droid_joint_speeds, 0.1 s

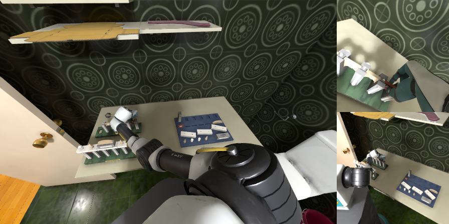R joints 41 -12 44 -38 -58 51, 654 -168 111, 3 -2 -100, 84 -54 3, 2, tips 16 34 125, 16 58 126, 6 45 63, -10 43 56, -22 42 50. Torso joints 461. Base. Head -38 46. Camera 56 -52 764, 55 -43 -72, -62 -79 0

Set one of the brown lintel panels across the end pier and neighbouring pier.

[-0.05, -0.02, 0.33, 0.08, -0.23, -0.20, 0.90, 0.000, 0.000, 0.000, 0.000, 0.000, 0.000, 0.000, 0.000, -0.010, 0.000, -0.010, 0.010, 0.000, 0.010, -0.010, 0.000, 0.000, 0.000, 0.00, 0.00, 0.00]
